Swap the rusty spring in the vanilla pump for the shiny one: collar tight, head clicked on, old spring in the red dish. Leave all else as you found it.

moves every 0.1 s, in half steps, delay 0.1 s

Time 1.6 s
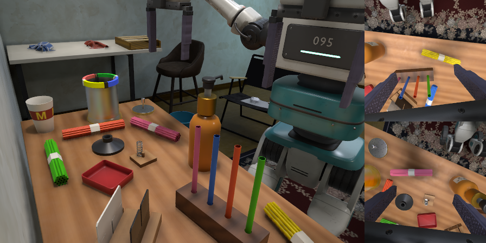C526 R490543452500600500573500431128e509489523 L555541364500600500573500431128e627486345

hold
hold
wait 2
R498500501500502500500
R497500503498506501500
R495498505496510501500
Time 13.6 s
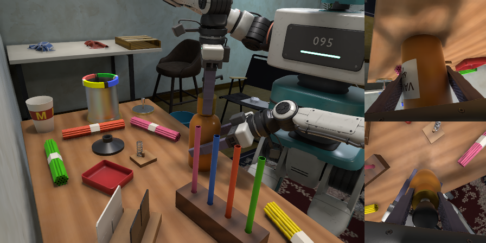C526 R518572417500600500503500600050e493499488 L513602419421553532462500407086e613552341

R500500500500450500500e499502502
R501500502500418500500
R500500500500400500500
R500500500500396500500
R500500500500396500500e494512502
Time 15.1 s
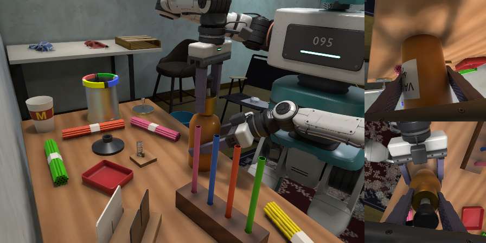C526 R518571417500600499445500417050e490508487 L513602419421552532462500407086e613553341

R500500500500396500500
R500500500500396500500e498508499
R502500499500396500500
R500500500500396500500
R500500500500396500500
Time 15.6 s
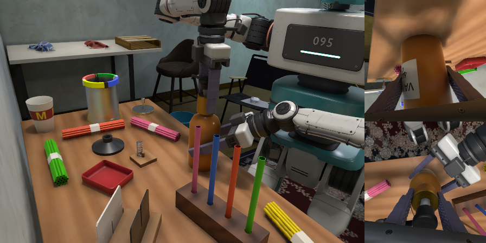C526 R518571417500600500538500407050e489512486 L513602419421552532462500407086e613553341

R500500500500396500500e498508499
R500500500500396500500
R500500500500402500500
R502500499500414500500
R500500500500438500511e500500500
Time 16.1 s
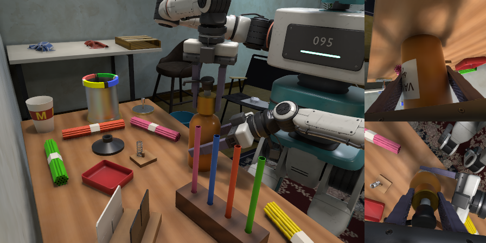C526 R518571417500600500597500476050e488515485 L513602419421552532462500407086e613553341

R500500500500468500500
R500500500500506500500
R500500500500544500500
R500500500500576500500
R502500499500596500500
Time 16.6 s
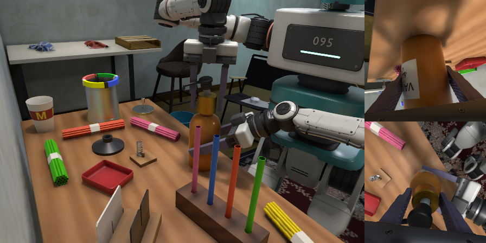C526 R518571417500600500597500474061e488515485 L513602419421552532462500407086e613553341

R502500499500604500500e502488506
R500500500500606500500
R498500501500606500500
R500500500500606500500e504484505
R500500500500606500500
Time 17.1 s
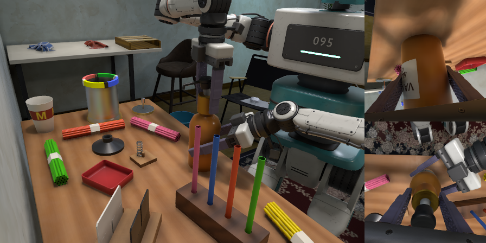C526 R518571417500600500533500406061e489512486 L513602419421552532462500407086e613553341

R500500500500606500500
R500500500499606498500
R500500500500606500500e504484505
R500500500500606500500
R500500500500606500500
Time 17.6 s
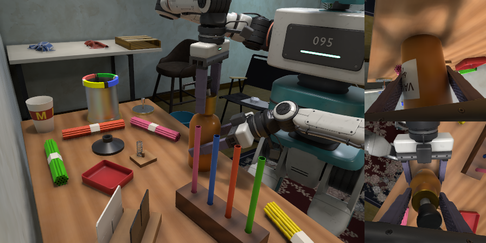C526 R518571417500600500438500421061e490509487 L513602419421552532462500407086e613553341

R500500500500608500500
R500500500500608500500e505482505
R500500500500606500500
R500500500500606500500
R500500500500606500500
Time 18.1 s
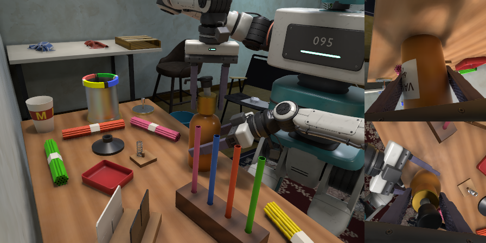C526 R518571417500600500401500510061e491505487 L513602419421552532462500407086e613553341

R500500500500606500500e507482502
R500500500500600500500
R500498500500588500500
R500500500500564500480
R500500500500532500500
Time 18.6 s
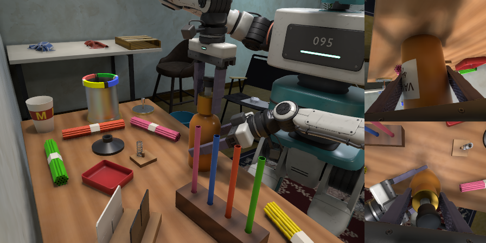C526 R518571417500600500446500584061e492501488 L513602419421552532462500407086e613553341

R500500500500510500500
hold
hold
hold
hold
R500500500500468500500
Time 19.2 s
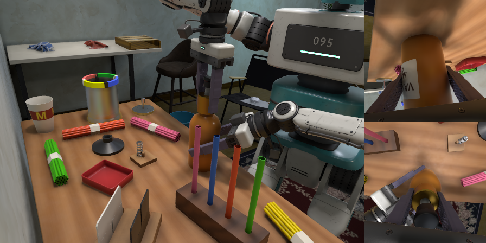C526 R518571417500600500454500589050e492501488 L513602419421552532462500407086e613553341

R500500500500434500500e498506499
R500500500500410500500
R500500500501400502500
R500500500500396500500e496512499
R500500500500394500500
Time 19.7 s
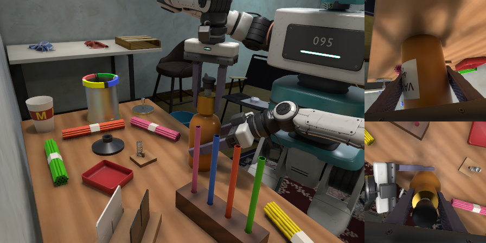C526 R518571417500600500407500537050e491503487 L513602419421552532462500407086e614553341

R500500500498392501500
R500500500498392501500
R500500500498394501500e498510499 L500500500
R500500500498394501500
R500500500498394501500
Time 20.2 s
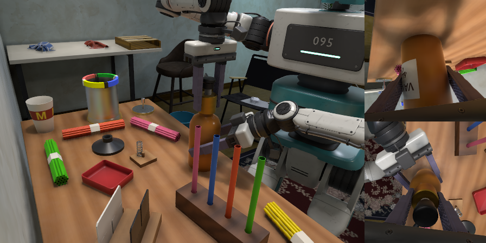C526 R518571417500600500419500441050e490507487 L513602419421552532462500407086e613553341

R500500500498392501500
R500500500498392501500e498510499
R500500500500394500500
R502500499500394500500
R502500499499394498500e498508501
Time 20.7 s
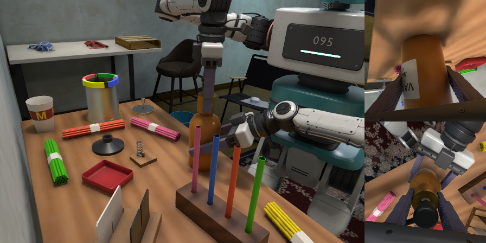C526 R518570417500600500506500400050e489510486 L513602419421552532462500407086e613553341

R500500500499392498500
R500500500499392498500
R500500500499394498500
R502500501499396498500
R502500501500406500500e498506501
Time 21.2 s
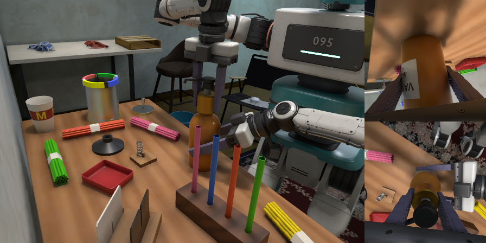C526 R518570417500600500587500451050e489514485 L513601419421552532462500407086e613553341

R502500501500422500511
R500500500499452498500
R500500500501484498500
R500500500500526500500
R500500500500562500500
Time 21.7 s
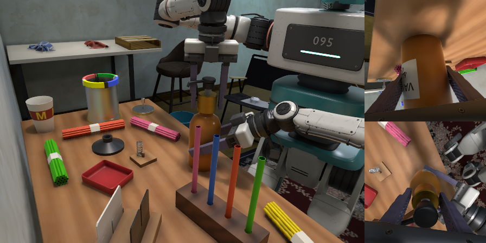C526 R518570417501600500600499494061e488515485 L513602419421552532462500407086e614553341

R500500500500588500500e502490506
R500500500500602500500
R500500500500606500500
R500500500500606500500e503486503
R500500500500606500500
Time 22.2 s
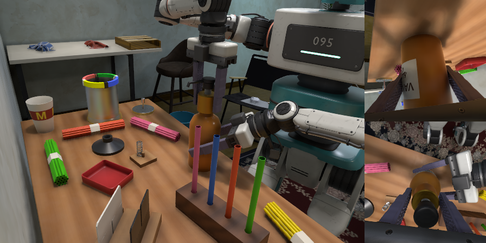C526 R518570417500600500559500419061e489513486 L513602419421552532462500407086e613553341

R500500500500606500500
R500500500499606498500e504486505
R500500500499606498500
R500500500500606500500
R500500500500606500500e505486503
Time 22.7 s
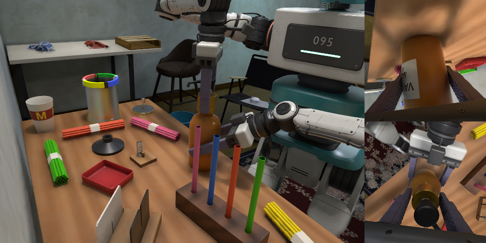C526 R518570417501600499464500407061e489509487 L513602419421552532462500407086e613553341

R500500500500606500500
R500498500500606500500
R500500500500606500500e505484503
R500500500500608500500
R500500500500608500500
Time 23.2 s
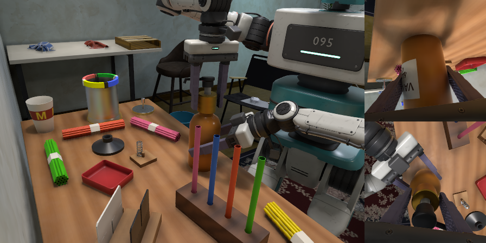C526 R518570417500600500402500480061e491506487 L513602419421552532462500407086e613553341

R500500500500606500500
R500500500500606500500e507482502
R500500500500604500500
R500500500500594500500
R500500500500578500480
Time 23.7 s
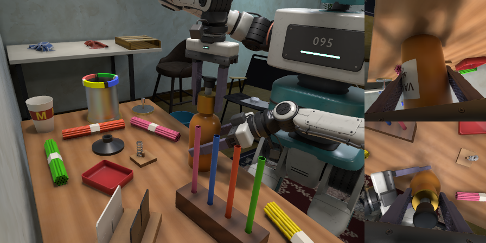C526 R518570417500600500429500571061e492502488 L513602419421552532462500407086e613553341

R500500500500548500500
R500500500500520500500
hold
hold
hold
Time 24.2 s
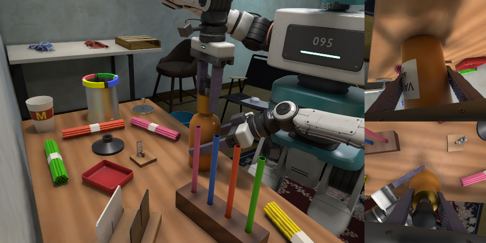C526 R518570417500600500454500589050e493501488 L513602419421552532462500407086e613553341

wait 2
R500500500500468500500e500498500
R500500500500434500500
R500500500500412500500
R500500500500402500500
R500500500500398500500e496512499
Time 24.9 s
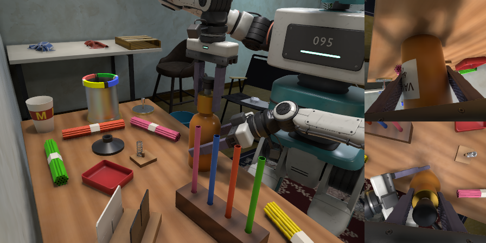C526 R518570417500600500422500562050e492502488 L513602419421552532462500407086e613553341

R500500500500396500500
R500500500500394500500
R500500500500394500500
R500500500500396500500e496510501
R500500500500396500500
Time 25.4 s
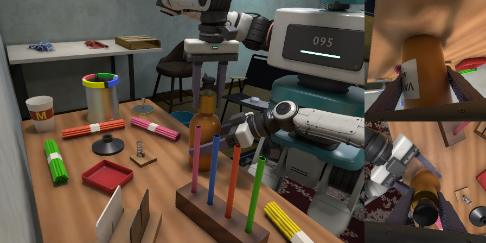C526 R518570417500600500405500470050e490506487 L513602419421552532462500407086e613552341

R502500499500396500500
R500500500500396500500
R500500500500396500500e496510501
R500500500500396500500
R502500499500396500500
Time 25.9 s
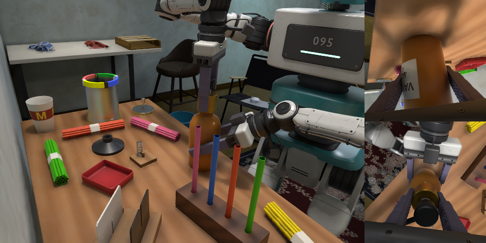C526 R518570417500600500471500404050e490509487 L513602419421552532462500407086e613552341

R502500499499394498500e498510499
R501498502499394498500
R501498502500396500500
R502496499500396500500
R502496499500398500500e499506496
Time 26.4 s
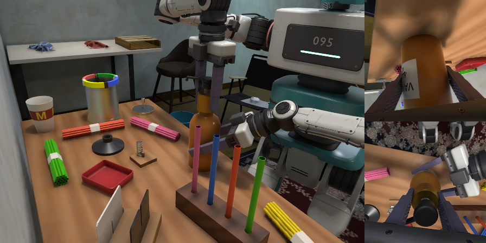C526 R518570417500600500564500423050e489513486 L513602419421553532462500407086e613552341

R500494500499410498500
R501494502499426498500
R500498500500458500500
R500500500501486502500
hold
